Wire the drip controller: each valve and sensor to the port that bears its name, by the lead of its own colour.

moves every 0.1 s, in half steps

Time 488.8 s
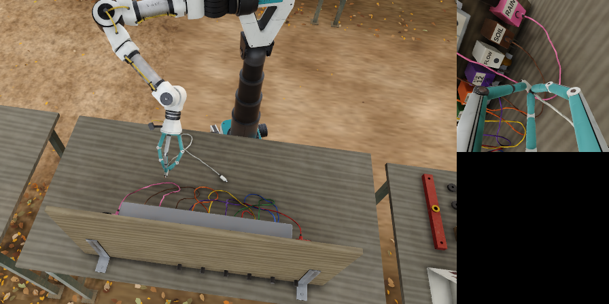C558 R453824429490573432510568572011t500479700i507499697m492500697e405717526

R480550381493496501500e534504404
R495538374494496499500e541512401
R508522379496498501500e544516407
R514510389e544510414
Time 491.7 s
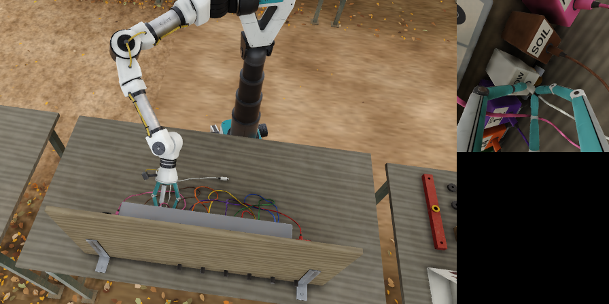C558 R454830381491571430509570570016t500480700i507509698m492509698e424720490

Ri482490493m519489492e512494486
R499488476
hold
hold
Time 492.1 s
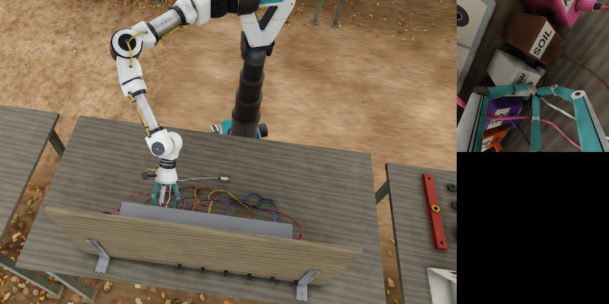C558 R454829380491571430509570571019t500480700i507512698m492512698e425718489

hold
R500498487
R502504496
R502506503
R502508509
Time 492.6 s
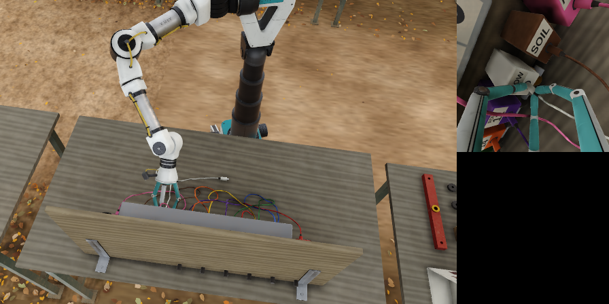C558 R454830381491571430509571570014t500480700i508507697m492507697e424719489

R503506513
R504508518
hold
Ri482498494m519497493
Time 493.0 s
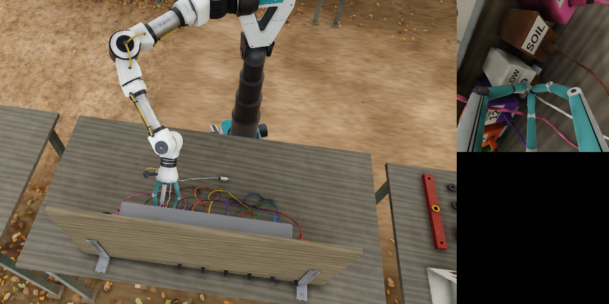C558 R454831383491570429509571569011t500480700i507500697m493500697e423720490

R502498509i482500494m519499493
Rt500501499
hold
hold
Rt500502500i510511503m490511503
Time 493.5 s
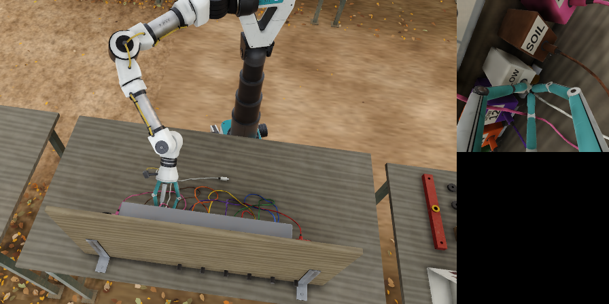C558 R454831383491570429508572569010t500480699i507500697m493500697e423720491

Rt500501500i512513503m488512503
Ri513514503m487513503
Rt500501500i506504501m494503501
R503494508i499498500m501498500
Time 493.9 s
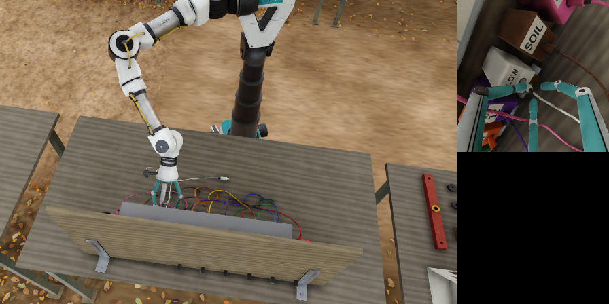C558 R454831384491570429509571569032t500481699i519513700m480513700e423720491

R504488518
R506476536m503498500
R510464558i499499500
R514458576500492500500i499499500
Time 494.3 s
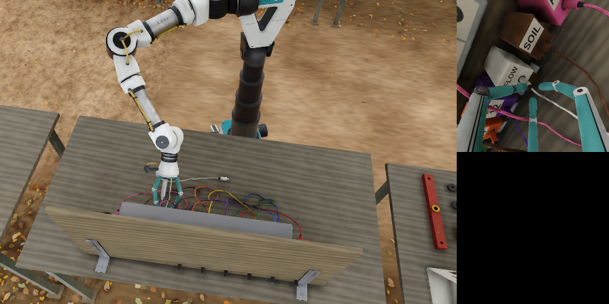C558 R455829388491570429509571570025t500481700i517510700m484510700e420719495

R517460589500478500500
R518468590500466500500
R517478586500458500500
R518488575500454500500
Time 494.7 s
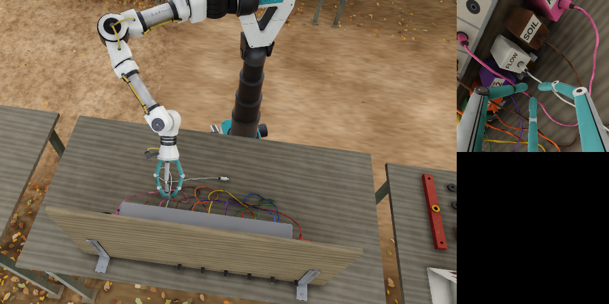C558 R458823403502570429497571570025t500481700i516509700m484510700e411717510

R519496566502452499500
R519500556502454499500
R518498545499462498500
R517498535499468498500
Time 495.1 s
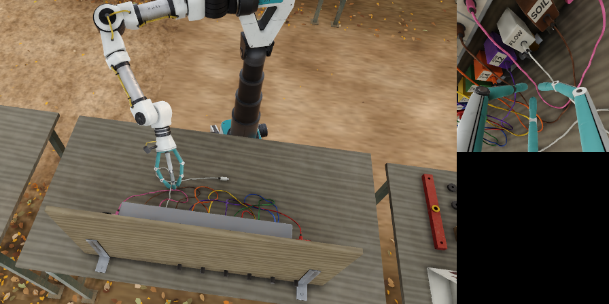C558 R462823413521571432479571568025t500481700i516509700m484510700e407717521

R519500531499472498500
R517500525499476498500
R515500519497480500500
R515498516497484500500
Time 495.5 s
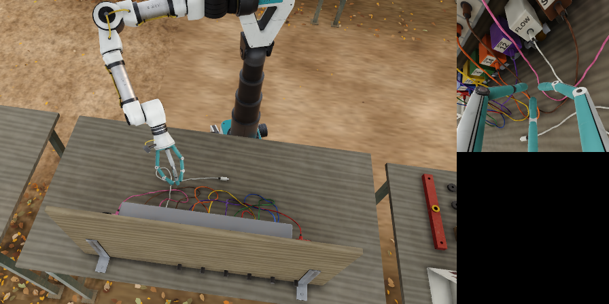C558 R464823417531571436470571564025t500481700i516509700m484510700e406718524

R520494515497484500500
R518496516500486500500
R517494515500486500500e498508517
R515494516500486500500e496510524
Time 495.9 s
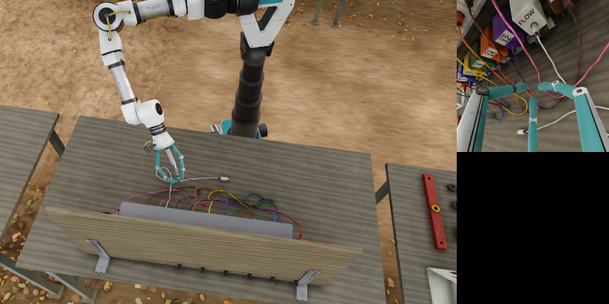C558 R466824419535571439465571561025t500481700i516509700m484510700e405718526

R515496522500482500500e495508527
R514496527498476501500
R518494529498470501500
R522494531497464500500
